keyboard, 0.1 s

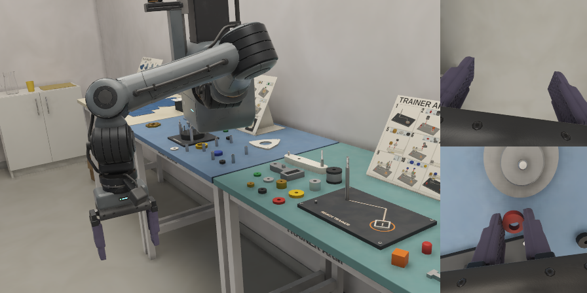R -178 549 2256, 0 100 1, 92 0 40, 26. L -211 429 775, 0 100 0, -92 0 -40, 94. Base. Camera 601, -2 30 95, 100 7 0

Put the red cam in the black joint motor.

R> r10 s8 e8 x26
